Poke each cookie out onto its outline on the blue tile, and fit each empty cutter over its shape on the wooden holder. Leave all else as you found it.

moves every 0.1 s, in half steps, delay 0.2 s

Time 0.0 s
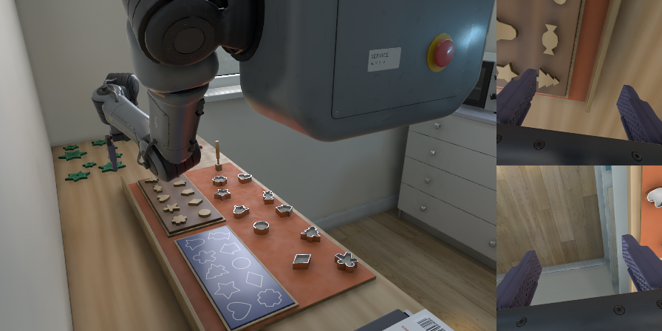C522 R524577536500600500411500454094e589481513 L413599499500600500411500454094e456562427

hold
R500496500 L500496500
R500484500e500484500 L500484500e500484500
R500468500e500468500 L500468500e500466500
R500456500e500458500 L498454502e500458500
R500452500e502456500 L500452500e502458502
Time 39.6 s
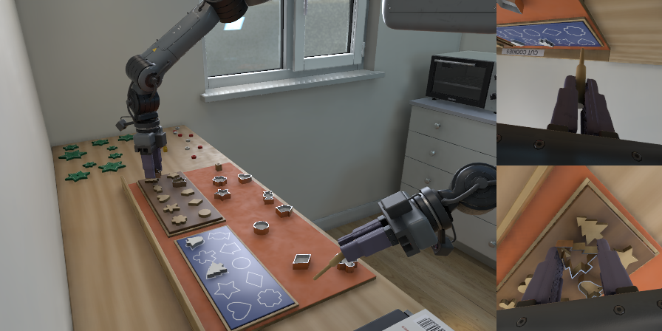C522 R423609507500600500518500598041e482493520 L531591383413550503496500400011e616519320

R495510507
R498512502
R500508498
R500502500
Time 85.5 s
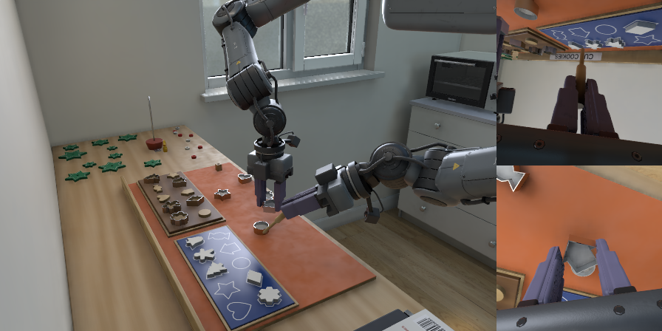C522 R504609453501600500588500453039e487509518 L510591419415550519479501402011e591529335

R467498460500408500500 L491504526500486500500
R467500460500408500500 L489504523498486500500
R469500460498406500500e488480455 L486504521498484500500
R468500464500408500500e488474455 L482506520500484500500
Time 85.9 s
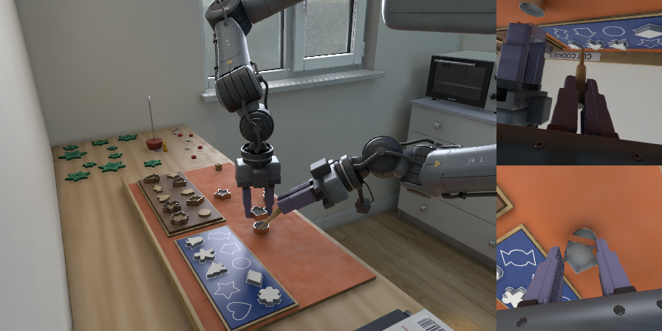C522 R497609444500600500598500522039e483505508 L508592424414550509490501401011e588536345

R467498462500408500500e490474453 L479506515500486500500
R467500462500408500500e494480452 L476506511500486500500
R467506462500408500500e496480454 L475506507500484500500
R470510464498410500500e499484449 L474506504500486500500
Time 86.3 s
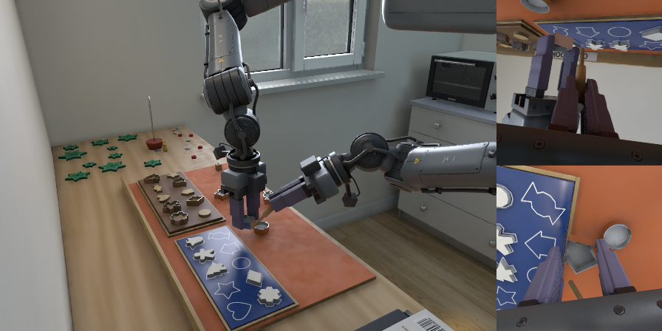C522 R491609436500600500566500575039e481500498 L505593428413550500500500400011e585542356

R474512465498422500500e502490453 L475504499500488500500
R481514469498438500500e504494460 L480502502502492502500
R490514480498462500500 L487500505
R496512489498482498500 L493498504502500502500
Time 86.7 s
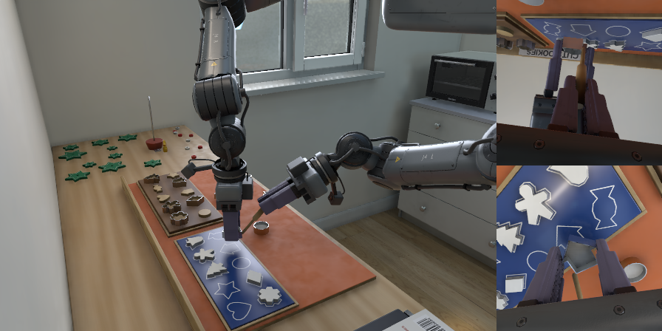C522 R483611428500600501500499600039e481497487 L499595428414550488513499401011e583544365

R500508498500492500500
hold
hold
hold
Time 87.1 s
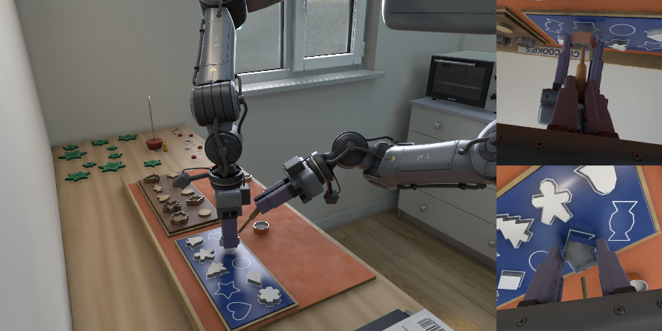C522 R482613426500600500486500599039e481497483 L497595428414549488514500401011e582544366

R498504500 L494506499
R500510500 L487514497
R500510500 L485518497
R500508500 L485518497
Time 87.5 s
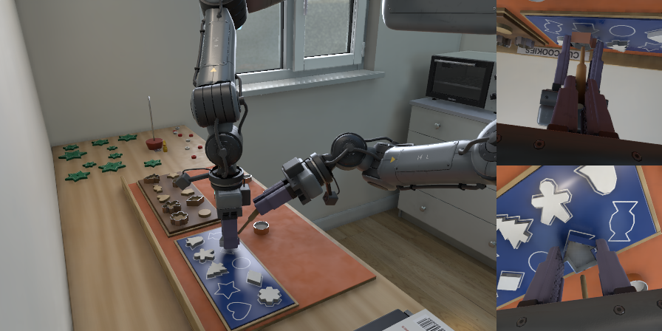C522 R482614426500600500486500599039e481497483 L496596428414550488514500401011e582545367

R498506500 L485516499
L487514499
L489512498
L491512498
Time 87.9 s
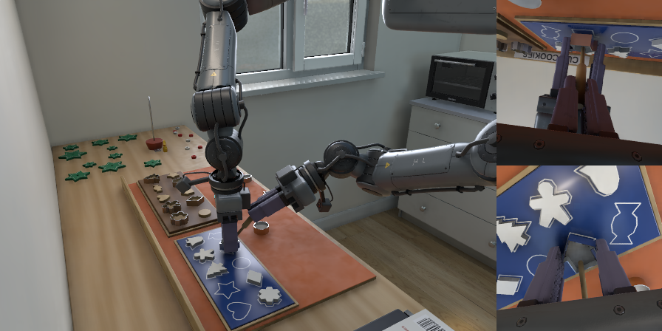C522 R482616426500600500486500599039e482498482 L494599428414549488514500401011e582545368

L496508499
hold
hold
L511488502
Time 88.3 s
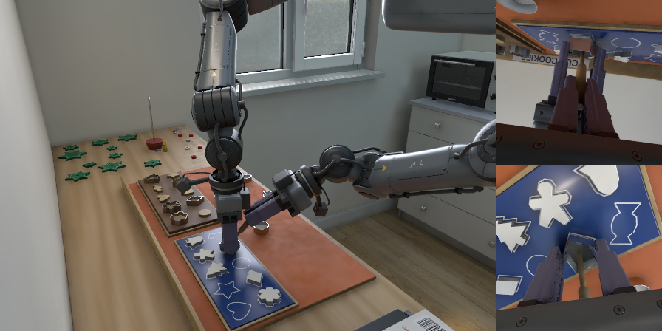C522 R482616426500600500486500599039e482498482 L492602427414549488514500401011e583546369

R500498500 L521474504e496494489
R502490500 L531466503e493492487
R498480502 L537460502500502502500
R491470516 L547466498500508502500
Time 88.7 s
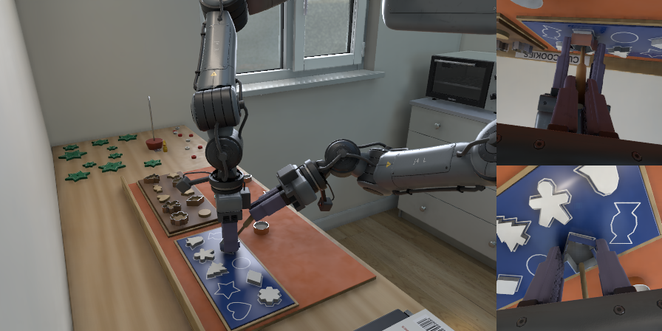C522 R482616426500600500486500599039e482498483 L494599428414550488514500401011e582545367

R482466532 L550474487500516502500
R467478566500500498500 L549482469500522502500e525472415
R453494594 L544490450498526502500e529458400
R444502612 L537496443498526502500e535448396
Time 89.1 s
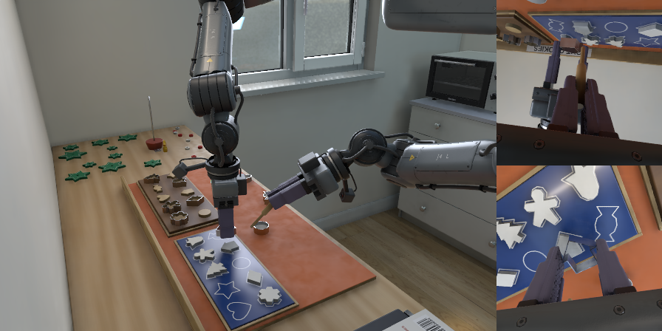C522 R479609431500600500486500599039e480494488 L506591426413549496505501400011e585543359

R443500615 L532500438500526502500e538440402
R441500615 L527502435502526502500e537434408
R442500613e513494587 L525506433502524502500e536432421
R444500612 L520506442500522500500e534442439
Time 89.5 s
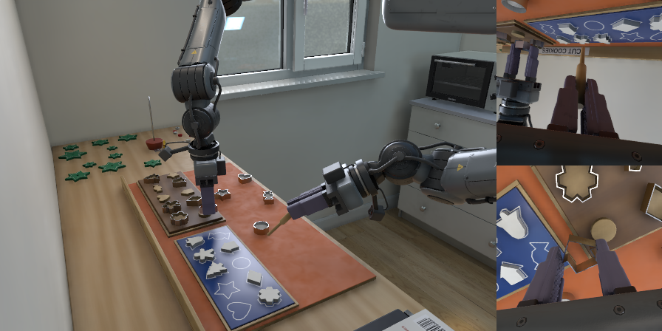C522 R467609456500600500486500599039e478489507 L513590413413547513485500401011e592532337

R446502612 L515506456500518500500e536460457
R451504596 L508504472500510500500e532480477
R462506578 L503500487500506500500e521494491
R476508548 L499500496
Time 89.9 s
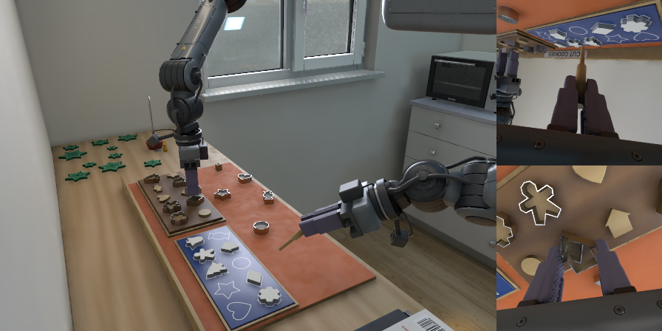C522 R455609481500600500486500599039e482487525 L518591401416547526471501404011e600520323

R489510523e506512511
R495510507e506516507 L500500498
R498512502e505514503
hold
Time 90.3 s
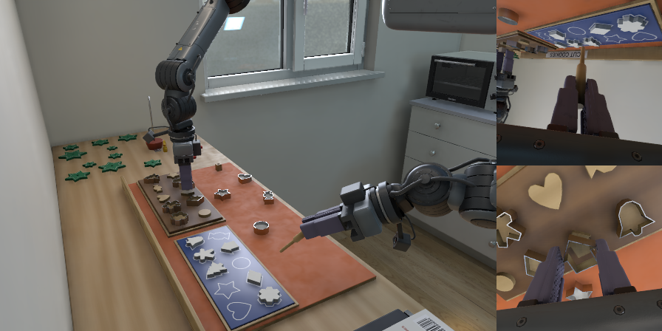C522 R450611490500600500486500599039e484488530 L518591400416547528469501405011e603519322

hold
hold
hold
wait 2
R502504500500498500500
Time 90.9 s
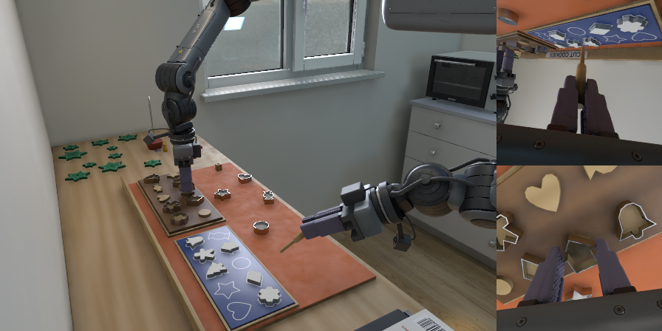C522 R450612490500600500486500599039e484490530 L518591400416547528469501405011e603519322

R502508500
R502512500
R500512500
R500510500
R500508500
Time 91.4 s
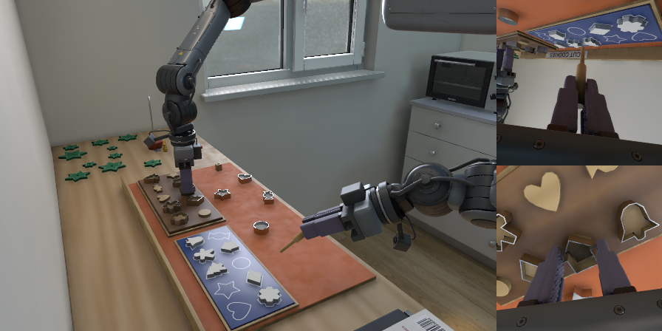C522 R450613490500600500485500599039e484491530 L518591400416547528469501405011e603519322

hold
R500502500
hold
hold
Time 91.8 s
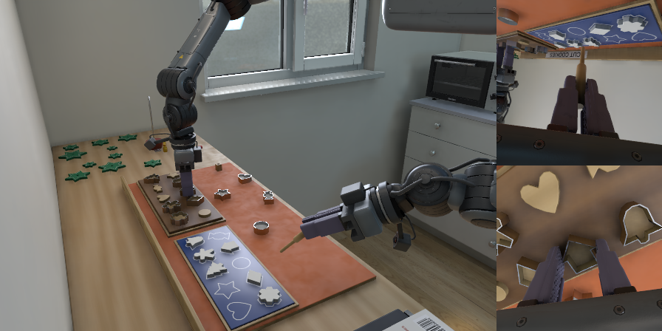C522 R450616490500600500485500599039e484492529 L518591400416547528469501405011e603519322

hold
hold
R500500500500500500510
R500500500500500500508
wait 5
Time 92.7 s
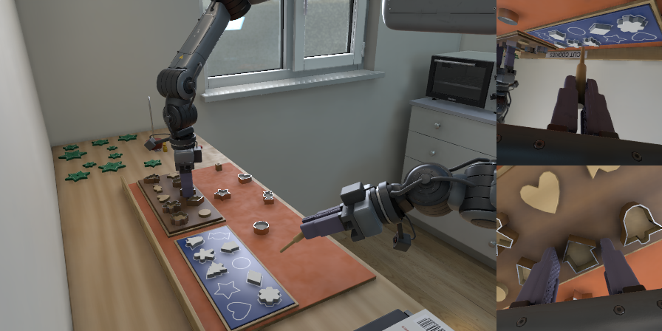C522 R450616490500600500485500599049e484492529 L518591400416547528469501405011e603519322

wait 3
R500484500
R502468500
R509466492
R524476477500502500500
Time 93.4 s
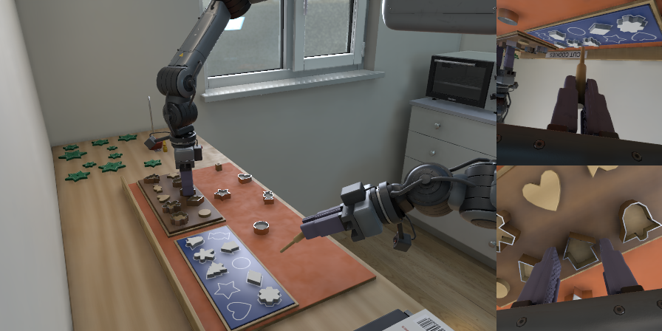C522 R450613490500600500485500599047e484491529 L518591400416547528469501405011e603519322

R551488452500504500500
R574496433500506500500
R586502422500506500500
R587500418500506500500e490516461
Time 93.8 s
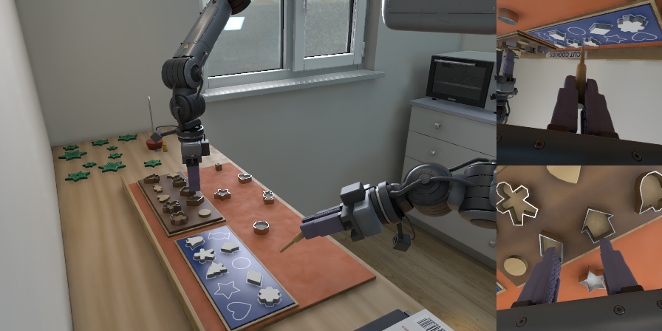C522 R458609483500600500487500599047e484489531 L518591400416547528469501405011e603519322

R589500419500506500500e488514452
R589500419500506500500
R587500422500506498500
R584502423500506498500
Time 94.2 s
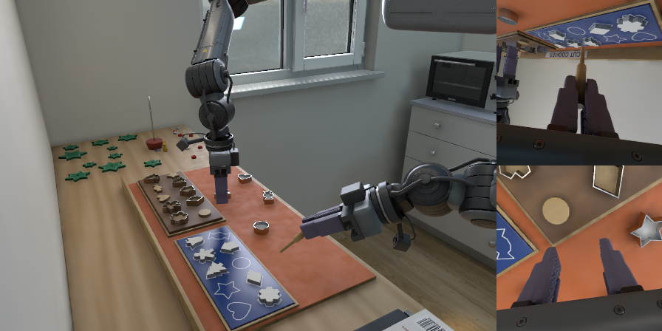C522 R478609465499600500492500600047e482492524 L518591400416547528469501405011e603519322

R574510433
R560516446500504500500
R538518467e501518457
R517516484
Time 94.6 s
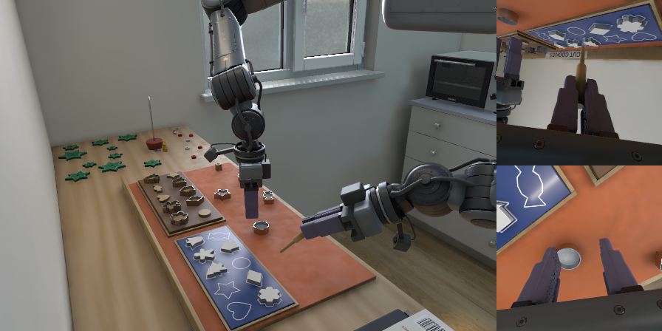C522 R495610449500600500496500600047e481498510 L518591400416547528469501405011e603519322

R503508493
R500502500
hold
hold
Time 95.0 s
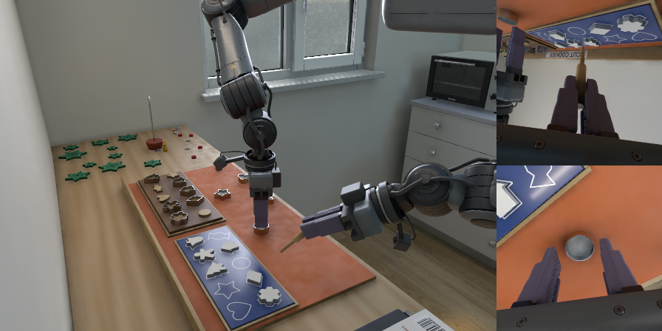C522 R499613445500600500497500600047e481501504 L518591400416547528469501405011e603519322

R500506500
R500514500
R502522500
R500524500
R500520500
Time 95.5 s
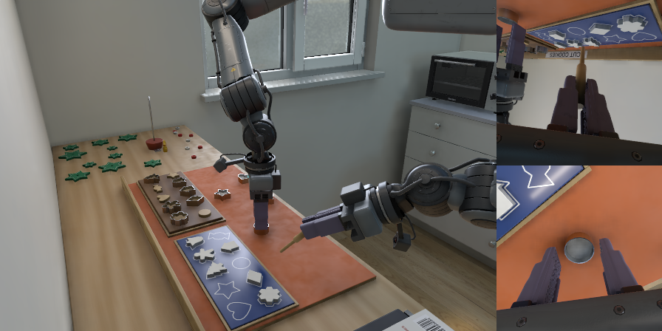C522 R499614445500600500497500600047e482502504 L518591400416547528469501405011e603519322

R500512500
R500506500
hold
hold
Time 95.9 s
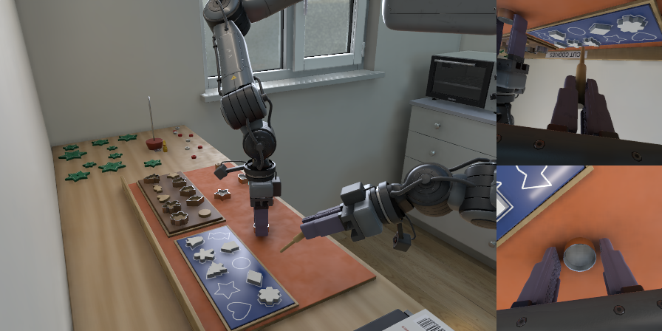C522 R499619445500600500497500600047e482504503 L518591400416547528469501405011e603519322

hold
R500500500500500500460
R500500500500500500460
R500500500500500500460
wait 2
R500500500500500500465
hold
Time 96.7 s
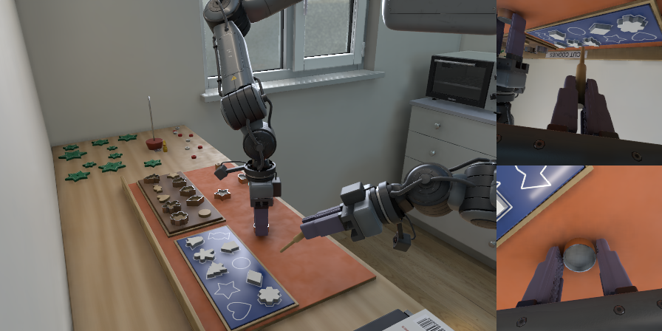C522 R499619445500600500497500600035e482505503 L518591400416547528469501405011e603519322

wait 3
R500482500
R500464498500502500500
R494458489500504500500 L495502505
R490462473500508500500 L490504508
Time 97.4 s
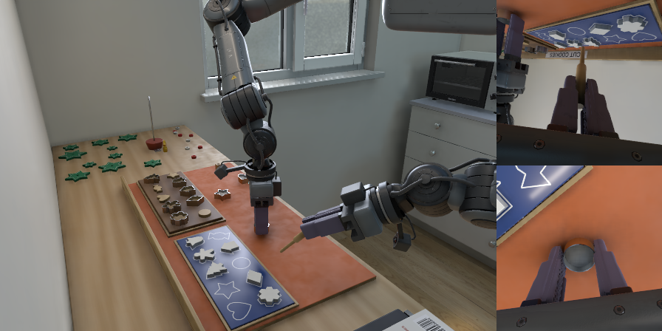C522 R499617445500600500497500600035e482504503 L518591400416547528469501405011e603519322

R480474445502516500500 L477506517
R472488418502524500500 L467508526
R468496407500528500500 L460510525
R468502409500528500500 L460510523
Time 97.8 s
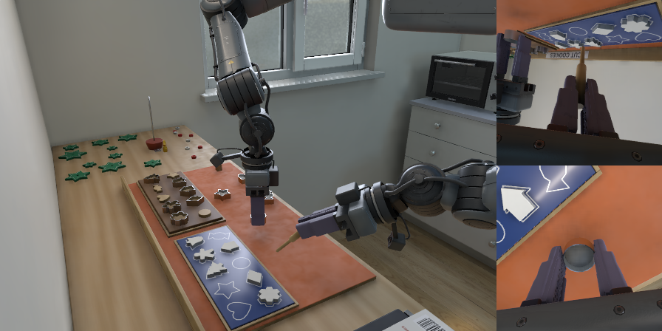C522 R497610441500600500502500600035e481501499 L516592402416547528469501405011e600520324

R473510420500524500500 L463510518
R478516435498518500500 L470506511e473504516
R485518460498512502500 L481504506
R494516481500506502500 L491502504
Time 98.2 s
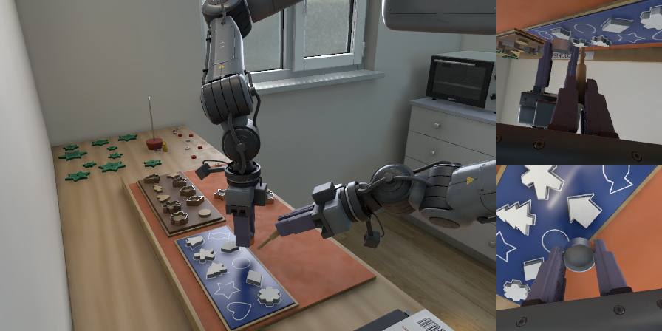C522 R490610419501600501524499597035e484504482 L506594408416547528469501405011e594524329

R499510494500502500500
hold
hold
R500500500
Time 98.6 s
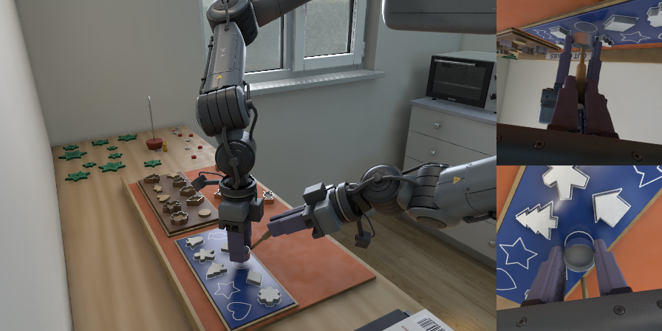C522 R488613413500600500530500595035e487506476 L504595408416547527469501405011e591524330

R500502500 L498500500
R500506500 L494506501
R500508500 L488512503
R500510500 L487518505
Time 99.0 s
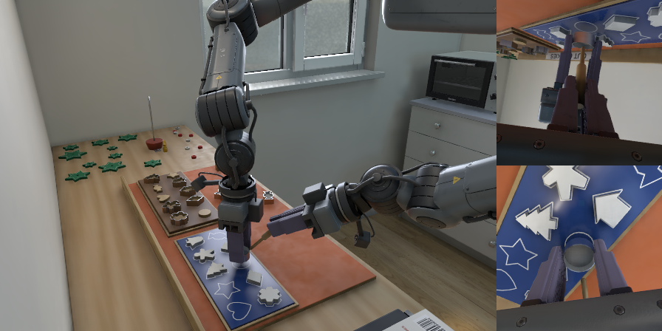C522 R488614413500600500530500595035e487506476 L503595409416547528469501405011e591524330

R500510500 L487520505
R500506502 L486518503
L488514503
L488512503
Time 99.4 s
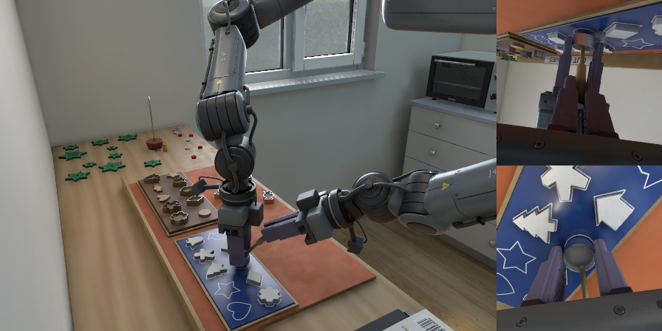C522 R488616413500600500530500595035e487507476 L501599409416547528469501405011e589526332

L491510504
L494508501
hold
hold
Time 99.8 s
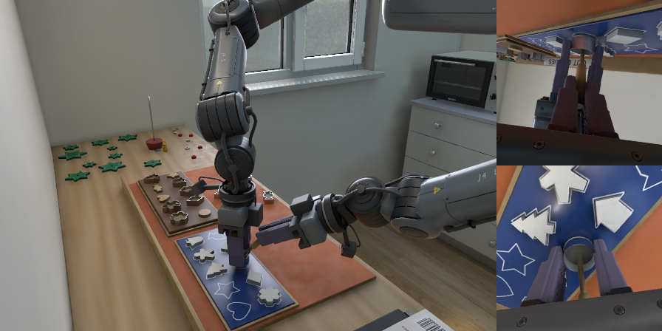C522 R488616414500600500530500595035e487508476 L498601410416547528469501405011e588528335

hold
L512488497
L521476493e510486481
R502492498 L530466489e515480474
R498480502 L534460489e522480471
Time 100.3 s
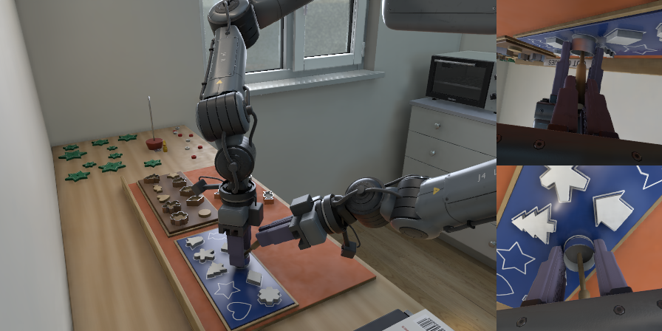C522 R488616414500600500530500595035e487507476 L499601410416547528469501405011e589527334

R493470514500502500500e485476517 L540464495e526486476
R484466530500506500500 L539470508500498502500e520496490
R468478562500510500500 L519480533
R454492592500514500500 L501492553500498502500
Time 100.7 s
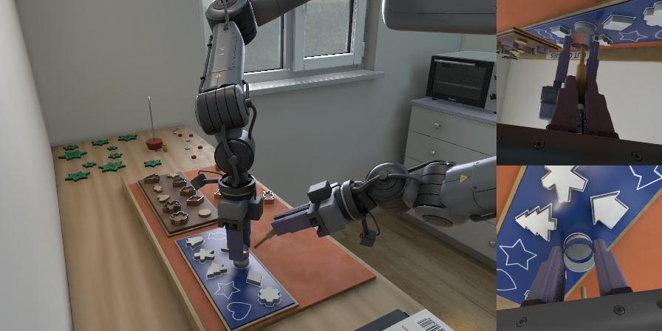C522 R487612415500600500531500595035e485505478 L507593408416547527469501405011e593523328

R447500606500516500500 L487498562500496500500
R449500605500516498500 L480502558498496500500
R451500605500516500500 L478504550e468522540
R451502603500516500500 L482504539e472516533
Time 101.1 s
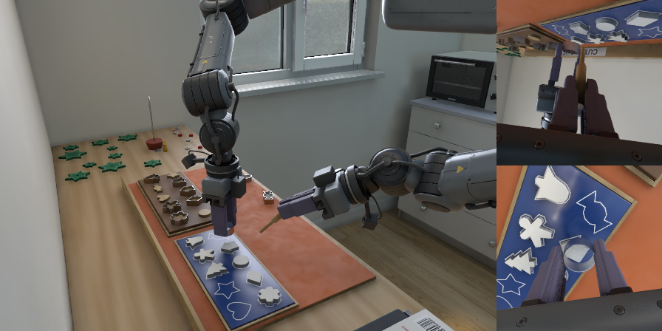C522 R478609433500600500540500592035e481501495 L508590418415546526471500404011e591528333

R456504589500514500500 L489502523e486510519
R466508571500512500500 L496502511e494506511
R479510543500508500500 L498500502e497502505
R488510521 Le498500502
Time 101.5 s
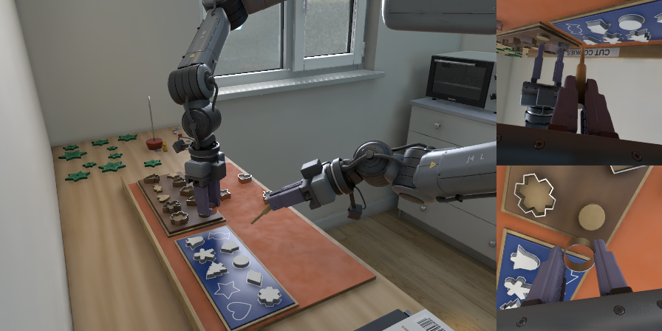C522 R467609455500600500551500586035e482498514 L504591427415546525472500404011e586532341

R495510507
R500510502
R502508500
hold
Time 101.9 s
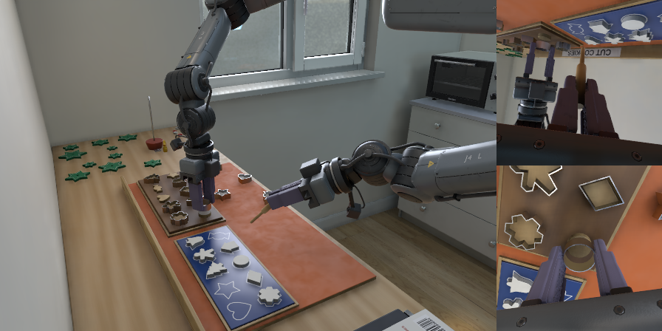C522 R464611461500600500554500584035e482498518 L504591427415546525472500404011e586532341

hold
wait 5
R500502498
R500504498
R500508500
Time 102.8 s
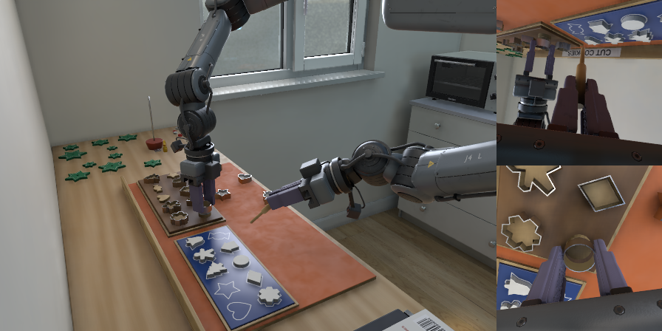C522 R465613461500600500554500584035e483499518 L504591427415546525472500404011e586532341

R500510500
R500510500
R498510500
R500508500
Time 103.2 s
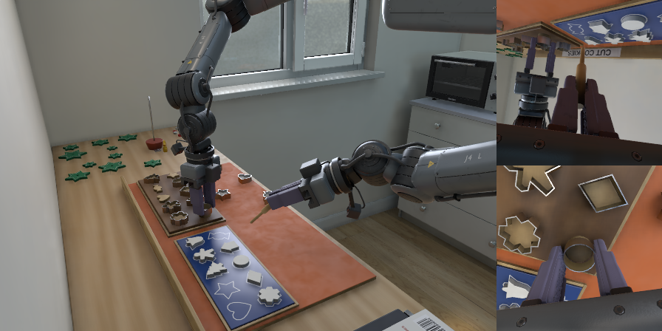C522 R465614461500600500554500584035e483500517 L504591427415546525472500404011e586532341

hold
R500500500
hold
hold
R500500500500500500510
R500500500500500500505
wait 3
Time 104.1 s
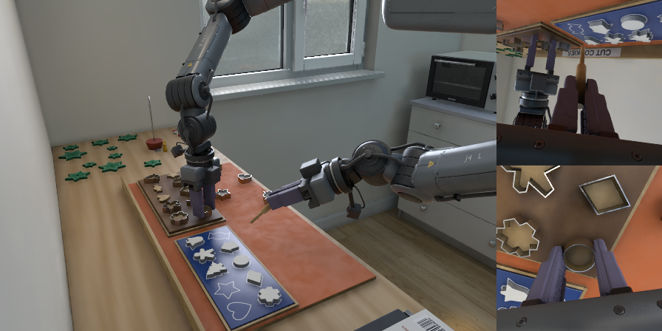C522 R464616461500600500554500584035e483500517 L504591427415546525472500404011e586532341

hold
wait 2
R500484500
R502468502500502500500
R510468506500510500500
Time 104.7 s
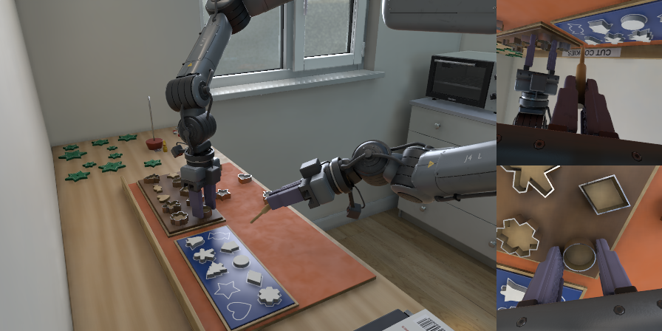C522 R465616461500600500554500584040e483500517 L504591427415546525472500404011e586532341

R526476515502522500500
R553488529500544500500e509492541 L500502500500498500500
R577498543500564500500e519500557
R591500550500572500500
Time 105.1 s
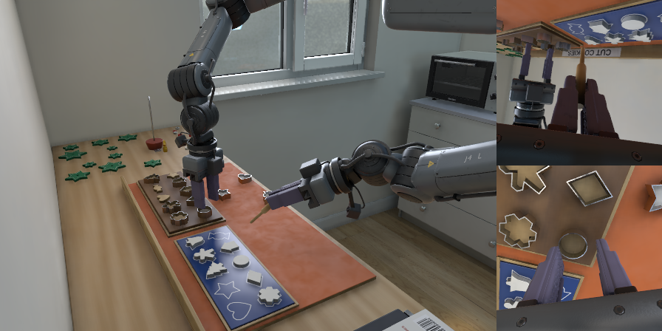C522 R467609463500600500561500579040e483498521 L504591427415546525472500404011e586532341

R592500548500574500500
R590502548500576498500
R588504547500574498500
R579510542500564500500
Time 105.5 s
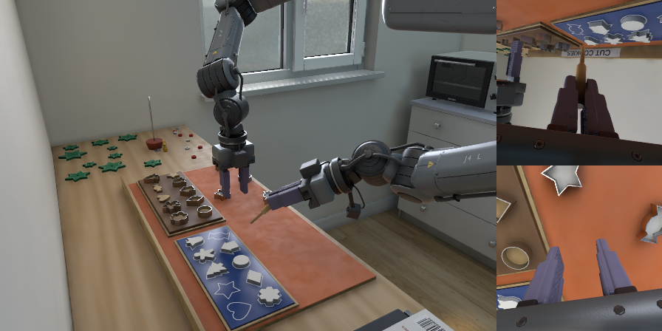C522 R484609471499600500589501545040e489499535 L504591427415546524473500404011e586532341

R562514534500552500500
R537516521500532498500e511504512
R516514509500516500500
R505508503500506500500
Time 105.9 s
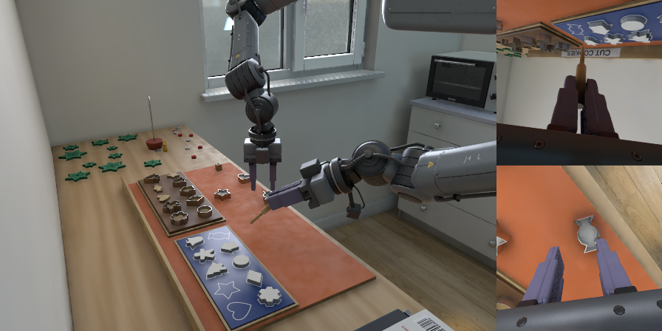C522 R503611482500600500599500490040e495501545 L504591427415546524473500404011e586532341

R504504501
hold
hold
R498506500
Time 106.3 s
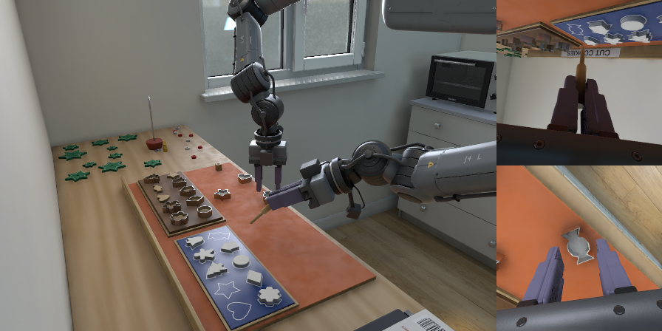C522 R506613483500600500598500482040e496501545 L504591427415546524473500404011e586532341

R498514500
R500522500
R500524500
R498520500
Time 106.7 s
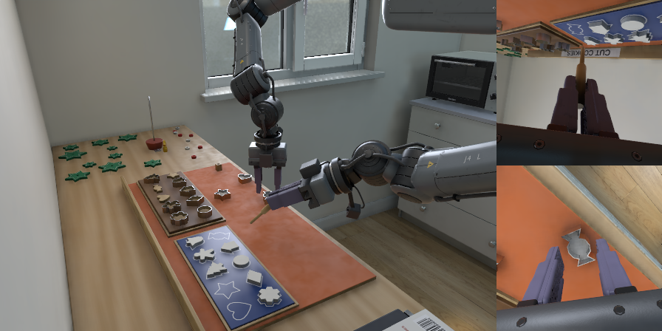C522 R506614483500600500598500482040e496502545 L504591427415546524473500404011e586532341

R500512500
R500506500
hold
hold
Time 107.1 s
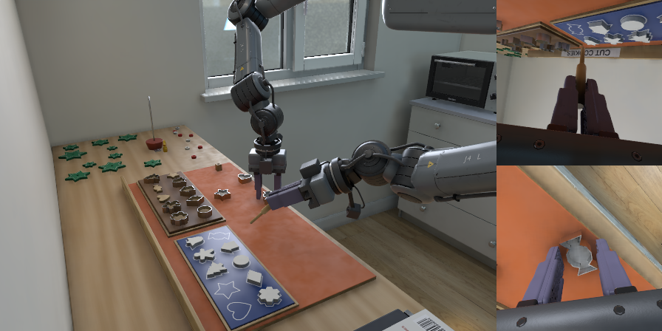C522 R505619483500600500598500483040e496504543 L504591427415546524473500404011e586532341

hold
R500500500500500500460
hold
hold
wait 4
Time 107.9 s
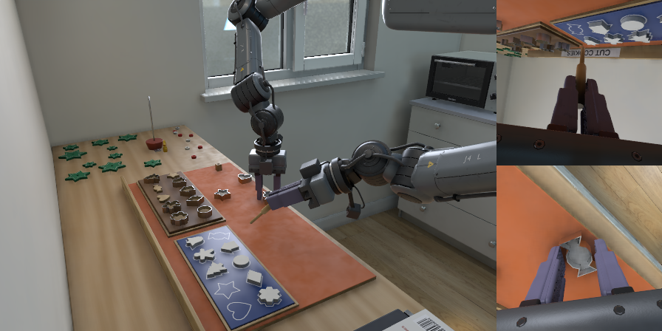C522 R505619483500600500598500483036e496504543 L504591427415546524473500404011e586532341

hold
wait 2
R500482500
R499464496500498500500
R489458488500488500500 L497500503
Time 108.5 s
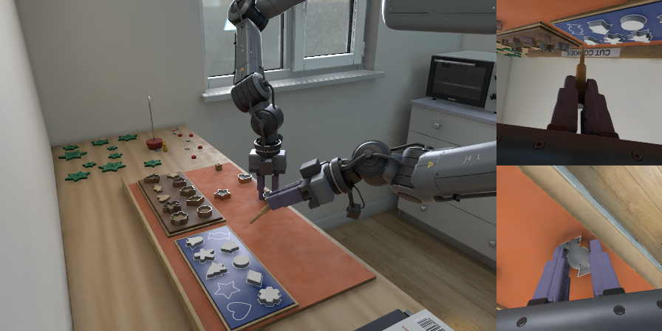C522 R506619483500600500598500483026e496504543 L504591427415546524473500404011e586532341

R480462472500472500500 L491502508
R461474441500446500500 L483504514
R443488414502422500500e453502416 L476508520
R434494402500410500500e452498400 L471510518
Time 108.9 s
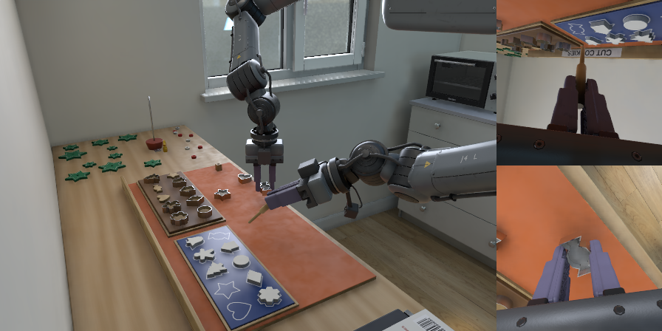C522 R502610479500600500600500499026e494501543 L503591428415546524473500404011e585533342

R431496400500406500500 L469508517
R432500402500406500500 L469508517
R434502404500410500500 L468508513
R443510416498422502500 L472506512e481498516
